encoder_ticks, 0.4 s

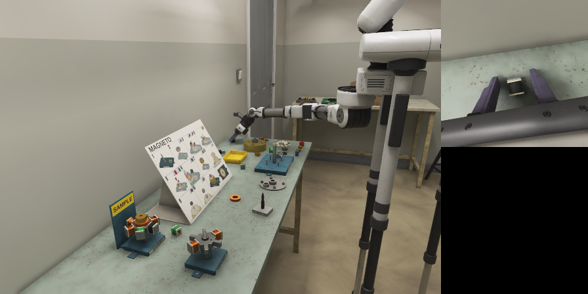R joints 63 81 -91 50 -81 46 -25, 914 -402 25, 64 6 -77, 9 -100 0, 50. Torso joints 614. Base. Camera 274 1236 551, 38 -87 -31, -92 -39 -4
2769,2974,1013,2621,1132,2575,1765,50,614,0,0,2048

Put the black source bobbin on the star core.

2769,2974,1013,2621,1132,2576,1766,1,614,0,0,2048
